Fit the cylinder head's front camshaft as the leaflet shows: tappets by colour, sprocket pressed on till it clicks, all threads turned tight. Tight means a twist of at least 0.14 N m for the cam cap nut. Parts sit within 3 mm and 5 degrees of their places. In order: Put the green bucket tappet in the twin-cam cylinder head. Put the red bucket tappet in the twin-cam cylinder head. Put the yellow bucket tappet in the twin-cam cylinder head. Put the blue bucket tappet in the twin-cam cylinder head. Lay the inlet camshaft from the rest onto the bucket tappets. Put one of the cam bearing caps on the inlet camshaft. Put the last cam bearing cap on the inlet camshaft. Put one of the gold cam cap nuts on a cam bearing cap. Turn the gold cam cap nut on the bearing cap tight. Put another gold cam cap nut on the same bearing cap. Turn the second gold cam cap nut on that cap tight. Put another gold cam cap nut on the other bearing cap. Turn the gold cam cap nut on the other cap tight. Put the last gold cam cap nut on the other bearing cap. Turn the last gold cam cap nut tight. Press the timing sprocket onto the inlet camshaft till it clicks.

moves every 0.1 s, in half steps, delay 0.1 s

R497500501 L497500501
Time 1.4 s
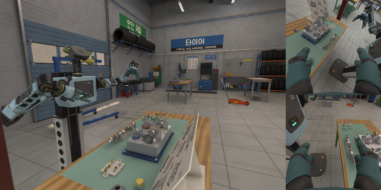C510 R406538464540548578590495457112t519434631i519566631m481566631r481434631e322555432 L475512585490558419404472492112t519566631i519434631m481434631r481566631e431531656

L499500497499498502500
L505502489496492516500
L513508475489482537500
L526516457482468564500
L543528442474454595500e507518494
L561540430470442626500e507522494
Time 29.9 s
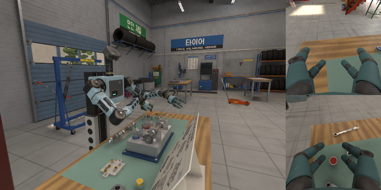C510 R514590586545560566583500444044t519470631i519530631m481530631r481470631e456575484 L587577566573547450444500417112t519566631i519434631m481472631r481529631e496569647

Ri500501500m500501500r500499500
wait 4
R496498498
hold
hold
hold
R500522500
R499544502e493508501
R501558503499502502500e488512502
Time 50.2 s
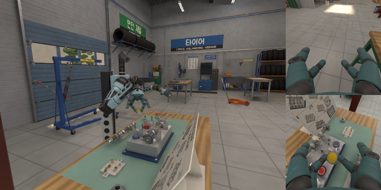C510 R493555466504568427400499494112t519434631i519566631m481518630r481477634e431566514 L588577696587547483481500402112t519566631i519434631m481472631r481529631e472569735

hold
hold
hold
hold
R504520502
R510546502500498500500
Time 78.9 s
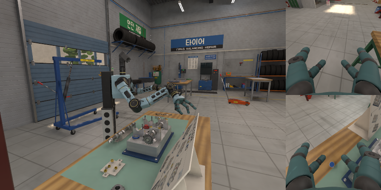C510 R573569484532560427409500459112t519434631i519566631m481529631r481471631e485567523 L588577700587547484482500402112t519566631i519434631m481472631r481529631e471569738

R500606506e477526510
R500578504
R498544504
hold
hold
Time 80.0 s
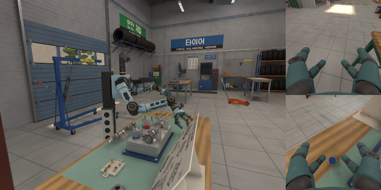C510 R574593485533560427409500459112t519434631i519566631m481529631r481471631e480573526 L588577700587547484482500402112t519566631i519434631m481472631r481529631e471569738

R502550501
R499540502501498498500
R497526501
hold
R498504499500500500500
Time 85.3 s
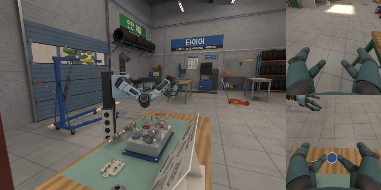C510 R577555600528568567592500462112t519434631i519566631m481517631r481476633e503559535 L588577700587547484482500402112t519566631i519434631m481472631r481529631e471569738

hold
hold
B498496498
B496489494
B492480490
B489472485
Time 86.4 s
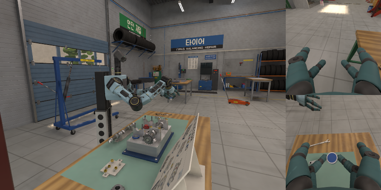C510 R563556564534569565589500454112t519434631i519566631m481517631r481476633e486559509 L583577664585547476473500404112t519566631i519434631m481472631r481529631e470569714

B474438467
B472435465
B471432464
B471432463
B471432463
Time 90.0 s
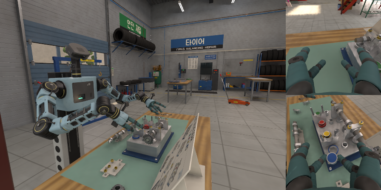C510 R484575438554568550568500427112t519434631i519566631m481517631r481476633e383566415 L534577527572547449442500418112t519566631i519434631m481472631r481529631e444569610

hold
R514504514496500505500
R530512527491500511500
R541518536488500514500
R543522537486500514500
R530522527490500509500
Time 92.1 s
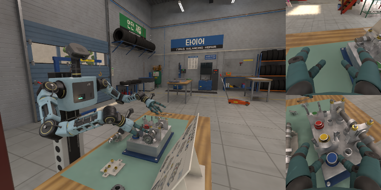C510 R491585444557563553568500427112t519434631i519566631m481517631r481476633e386570421 L534577527572547449442500418112t519566631i519434631m481472631r481529631e444569610

hold
hold
Rm500514500r500495500
Rm500515500r500492500
Rm500515499r500489500
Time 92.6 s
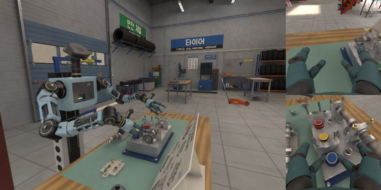C510 R491585444557563553568500427112t519434631i519566631m481518631r481476633e386570421 L534577527572547449442500418112t519566631i519434631m481472631r481529631e444569610

Rm500510500r500490500
Rm500501500r500499499
Rm500497500r500504498
hold
hold
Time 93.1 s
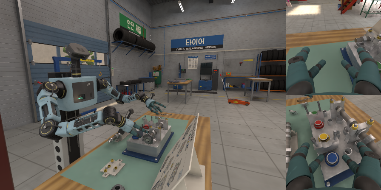C510 R491585444557563553568500427112t519434631i519566631m481531631r481468633e386570421 L534577527572547449442500418112t519566631i519434631m481472631r481529631e444569610

hold
R497480501
R497460501
R497432501
R497414501
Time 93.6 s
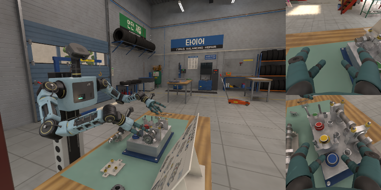C510 R491582444557563553568500427112t519434631i519566631m481529631r481471631e386570420 L534577527572547449442500418112t519566631i519434631m481472631r481529631e444569610

R498402499
R498404499
R497418501502500501500
R497440501
R497464501
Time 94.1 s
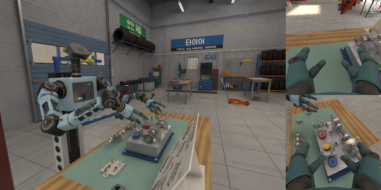C510 R491564444557563553568500427112t519434631i519566631m481529631r481471631e390563418 L534577527572547449442500418112t519566631i519434631m481472631r481529631e444569610

hold
hold
R496498498
hold
hold
R497496501 L497496501
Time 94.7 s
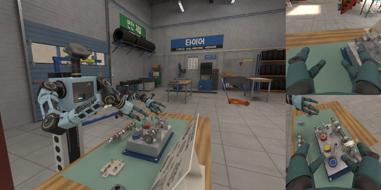C510 R491561444557563553568500427112t519434631i519566631m481529631r481471631e392562417 L534577527572547449442500418112t519566631i519434631m481472631r481529631e444569610

R497488501e501486498 L497488501e501490498
R497476501e501472498 L498476499e502478496
R498462499e501458498 L498460499e502462496
R498448499e503448499 L496448498e503452497
R498436499e504442500 L497434501e505446498
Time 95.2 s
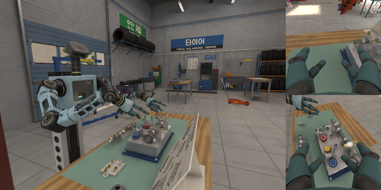C510 R491557444557563553568500427112t519434631i519566631m481529631r481471631e392558417 L534573527572547449442500418112t519566631i519434631m481472631r481529631e444566610

R497434501e504440500 L497434501e505444498
R497436501e504442500 L497436501e503444497
R497442501e502444501 L498442499e503446497
R496444500e502446501 L498442499e503446497
R496446500e502446501 L498446499e502448496
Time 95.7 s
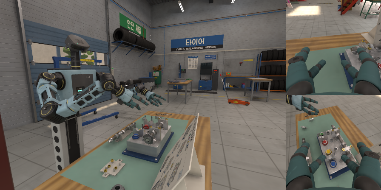C510 R491544444557563553568500427112t519434631i519566631m481529631r481471631e392547417 L534560527572547449442500418112t519566631i519434631m481472631r481529631e444555610

R496446498e502446501 L497444501e501446498
R498444499e504444502 L496444500e501446498
R498446499e502446501 L496446500e501446498
R497446501e502446501 L498446499e502448496
R497446501e502446501 L498446499e502448496
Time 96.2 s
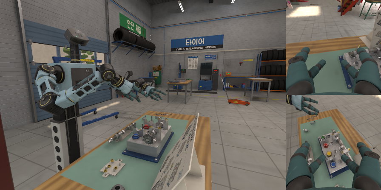C510 R491533444557563553568500427112t519434631i519566631m481529631r481471631e392535417 L534549527572547449442500418112t519566631i519434631m481472631r481529631e444544610

R497446501e502446501 L498446499e502448496
R497446501e502446501 L497446501e501446498
R496446500e502446501 L497446501e501446498
R496444498e502444501 L497444501e501446498
R496444498e502444501 L496444500e502446496
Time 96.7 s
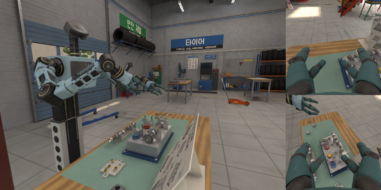C510 R491522444557563553568500427112t519434631i519566631m481529631r481471631e392524417 L534538527572547449442500418112t519566631i519434631m481472631r481529631e444533610

R498450499e501446503 L496450498e499448497
R497462501e498454504 L496460498e499454497
R497476501 L498476499e499468497
L497488501
hold
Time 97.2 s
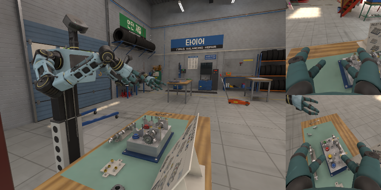C510 R491514444557563553568500427112t519434631i519566631m481529631r481471631e391515417 L534530527572547449442500418112t519566631i519434631m481472631r481529631e444523610

hold
hold
L479512493510504496500t500493500i500507500m500499500
L457530484520508493500t500488500i500512500
L425554471536516487500t500488500i500512500
L403570462545522484500t500489500i500511500
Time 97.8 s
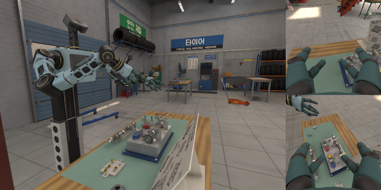C510 R491514444557563553568500427112t519434631i519566631m481529631r481471631e391514417 L532532526572548450441504419105t519560631i519439631m481471631r481529631e443522611

L386584455553526481500t500489500i500511500
L378592454557530482500t500489500i500511500
L375594453559532483500t500489500i500511500
L375596453559534483500t500489500i500511500e485528479
L375596453558536485500t500488500i500511500e486530471
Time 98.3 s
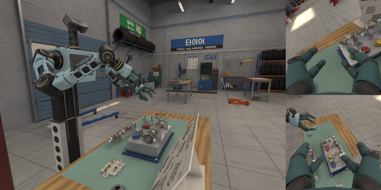C510 R491514444557563553568500427112t519434631i519566631m481529631r481471631e391514417 L510549518570556456431539439072t519543631i519455631m481471631r481529631e437527610

L375596453557536487500t500489500i500511500e487534464
L375596453557538489500t500495500i500510500e485538457
L373596450556538491500t500496500i500505500e482540449
L375596451556540491500i500501500m500501500r500499500e482540445
L375594451553542492500i500502500m500500499r500501500e479538440
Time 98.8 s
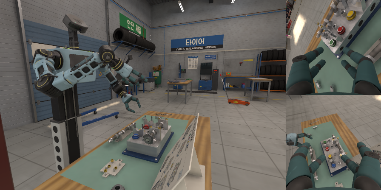C510 R491514444557563553568500427112t519434631i519566631m481529631r481471631e392514417 L485570508566566464426564479046t519531631i519469631m481471631r481529631e434534603

L380592455551542493500m500500499r500501500e479536440
L389584459545538495500m500499500r500501500e481532440
L410568467538532498500
L434548477527524498500
L462528487515514500500
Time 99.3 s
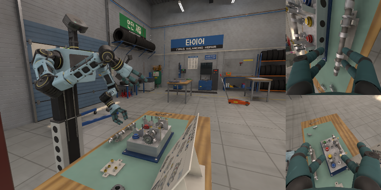C510 R491514444557563553568500427112t519434631i519566631m481529631r481471631e392514417 L461588499561573471430568522043t519529631i519470632m481471631r481529631e429541591

hold
L494504500
Lm500501500
hold
hold
L512512498
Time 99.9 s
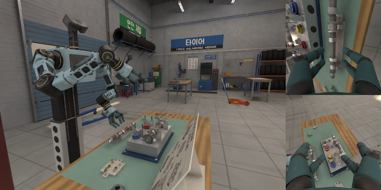C510 R491514444557563553568500427112t519434631i519566631m481529631r481471631e392514417 L457592497560575472432566531042t519529631i519470632m481471631r481529631e428542588

L525526493
L534538490
L534540490
L532538491
L527532492
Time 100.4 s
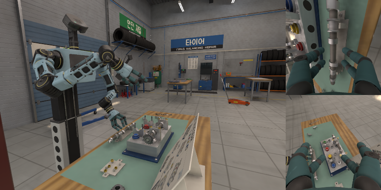C510 R491514444557563553568500427112t519434631i519566631m481529631r481471631e392514417 L462598496560575473432566531042t519529631i519470632m481471631r481529631e429543586

L523528492
L520524493
L513516495
hold
hold
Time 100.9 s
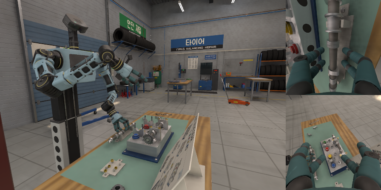C510 R491514444557563553568500427112t519434631i519566631m481529631r481471631e392514417 L467603494560575473432566531042t519529631i519470632m481471631r481529631e430543583

L499500502
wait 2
Lt500494500i500506500m500505500r500495500
hold
Lt500494500i500506500m500505500
Lt500494500i500506500m500505500r500495500
Lt500494500i500506500m500505500r500495500
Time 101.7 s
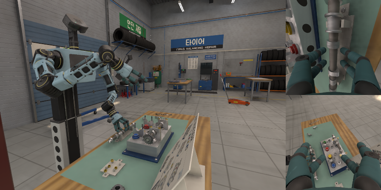C510 R491514444557563553568500427112t519434631i519566631m481529631r481471631e392514417 L467604494560575472432566531032t519523631i519475632m481475631r481525631e430543583

Lt500494500i500506500m500505500r500495500
Lt500494500i500506500m500505500r500495500
Lt500494500i500506500m500505500r500495500
Lt500494500i500506500m500505500r500495500
Lt500500499i500501499m500505500r500495500
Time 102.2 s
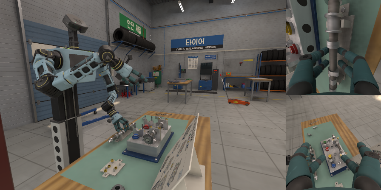C510 R491514444557563553568500427112t519434631i519566631m481529631r481471631e392514417 L467604494560575472432566531016t519516632i519483632m481482631r481519631e430543583

Lt500500499i500501499m500501500r500495500
Lr500498500
Lt500490497i500513496m500510496r500492497
Lt500484494i500522491m500520491r500482492
Lt500480491i500528486m500527487r500475487
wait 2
Lt500482492
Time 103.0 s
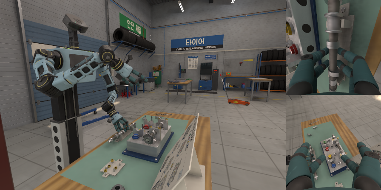C510 R491514444557563553568500427112t519434631i519566631m481529631r481471631e391514417 L467604494560575472432566531012t519513631i519485631m481485631r481514630e430543583

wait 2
R485498479 L497472501
R474498453 L497444501
R459498420498500499500 L504408495500500500500e523490507
R449498403 L509384489i500524488m500523488e530486500
R449498408 L520354482e539484488
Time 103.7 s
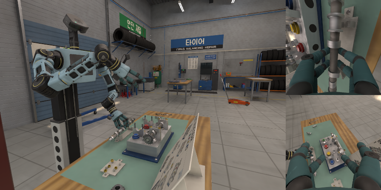C510 R487514436557563553568500427112t519434631i519566631m481529631r481471631e389514415 L467596493559576473431565532012t518515632i519487631m481487630r481514630e431542584

R461498428 L532342474e544484473
R476500458 L548340463e549482455
R488498482 L565354453m500521489e554478438
L586390438e554474423
L603432423e551472413
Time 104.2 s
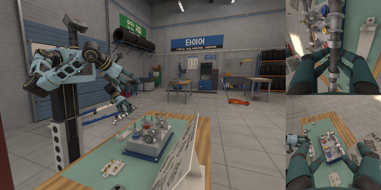C510 R481514424557563553568500427112t519434631i519566631m481529631r481471631e383513411 L476567486559576473431565532012t518515632i519487631m481487630r481514630e440539579

L609484419e539472415
L603522423e528474421
L581536440
R496498505 L555534460
L527518481496502498500t500480491i500525487m500523488
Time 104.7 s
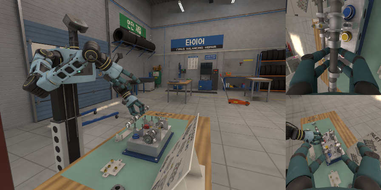C510 R482514423557563553568500427112t519434631i519566631m481529631r481471631e383513410 L497568471559576474431565532012t518515632i519487631m481487630r481514630e448534562

hold
hold
hold
hold
hold
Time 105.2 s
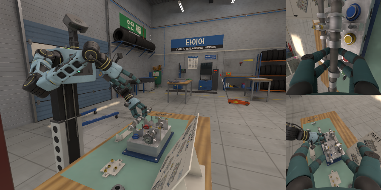C510 R481514424557563553568500427112t519434631i519566631m481529631r481471631e382513410 L500570469560575473432566532012t518515632i519487631m481487630r481514630e448533559

hold
L497492503
R495496507
hold
R495496507
hold
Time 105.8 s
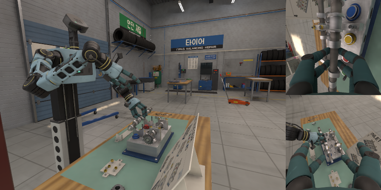C510 R481514424557563553568500427112t519434631i519566631m481529631r481471631e382513411 L500570469560575473432566532012t518515632i519487631m481487630r481514630e448533559

hold
L500508504497496501500
L502522505497494501500
L501534507
L500534506497496501500
L498532506
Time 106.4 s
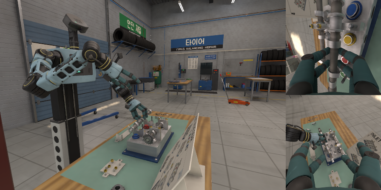C510 R481513424557563553568500427112t519434631i519566631m481529631r481471631e382513410 L501574469560576474431566530012t518515632i519487631m481487630r481514630e447534558

L496528505
L494516504
hold
L497496503
L497494503
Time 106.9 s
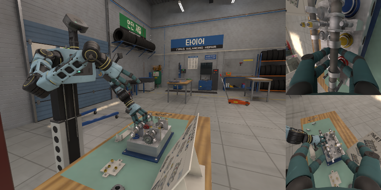C510 R481513424557563553568500427112t519434631i519566631m481529631r481471631e382513410 L501580469560576474430566529012t518515632i519487631m481487630r481514630e445535558

hold
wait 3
L496490505
hold
hold
hold
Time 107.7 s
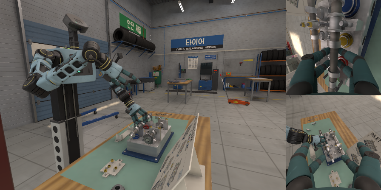C510 R481514424557563553568500427112t519434631i519566631m481529631r481471631e382513411 L501580469560576474430566530012t518515632i519487631m481487630r481514630e445535558

hold
L497496503
L495500502
L495502502
L494504504
L496504505
L496504505
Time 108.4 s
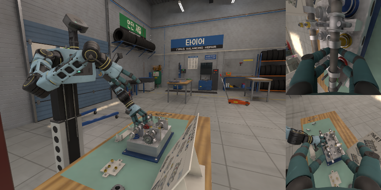C510 R481513424557563553568500427112t519434631i519566631m481529631r481471631e382513411 L501581469560575474431566529012t518515632i519488631m481487630r481514630e445535558

L497504503
L497504503
hold
hold
hold
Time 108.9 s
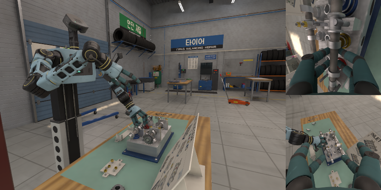C510 R481513424557563553568500427112t519434631i519566631m481529631r481471631e382513411 L501583470560575473431566529011t518515632i519488631m481487630r481514630e445535558

L495496502
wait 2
L497500503t500490496i500512495m500512495r500487495
R497498503 Lt500501500i500501500m500501500r500501500
Lt500502500i500498500m500498500r500502500
Lt500505500i500496500m500496500r500504500
Lt500508500i500492500m500492500r500507500
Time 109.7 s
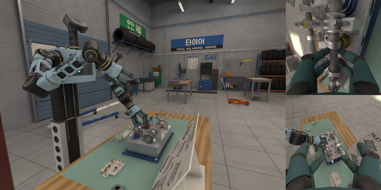C510 R481513424557563553568500427112t519434631i519566631m481529631r481471631e382513411 L501583469560575473431566529014t518516631i519486631m481485631r481516631e445535558

Lt500509500i500491500m500492500r500508500
L499500502t500509500i500494500m500495500r500505500
Lt500508501r500501500
Lt501508501
hold
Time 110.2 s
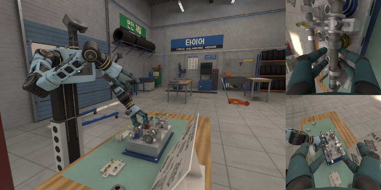C510 R481513424557563553568500427112t519434631i519566631m481529631r481471631e383513411 L501583469560575473430566529027t518520630i519477631m481477631r481523631e445535557

Lt501508502
Lt500508502
hold
hold
L483486510t500508502
L470468520
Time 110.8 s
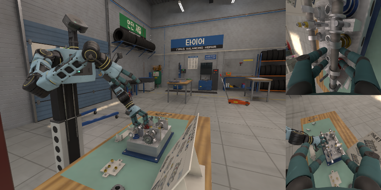C510 R481513424557563553568500427112t519434631i519566631m481529631r481471631e383513411 L501583469560575473430566529028t519522630i519477631m481478631r481522631e445535557

L462448539495496502500t500506502e502508548
L467436558484490507500t500497500
L483436595468482515500t500494499
L500438626451474523500
L513446652442466530500
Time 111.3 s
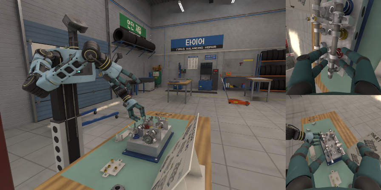C510 R481513424557563553568500427112t519434631i519566631m481529631r481471631e383513411 L495572480558575469426564518031t519525632i519477631m481478631r481522631e444537568

L521454664439464538500e463478675
L522466671439464542500t500499500e459458673
L522474671442464545500e456436670
L522488671446466547500
L521502669452468549500
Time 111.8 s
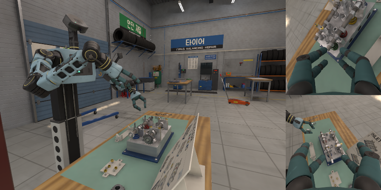C510 R481513424557563553568500427112t519434631i519566631m481529631r481471631e383513411 L499565513546573450411539475029t519523631i519477631m481478631r481522631e436533603

L521524664460472544500
L519544659469478539500
L518568650477482529500
L516586641485488520500e471472529
L514600625491492511500
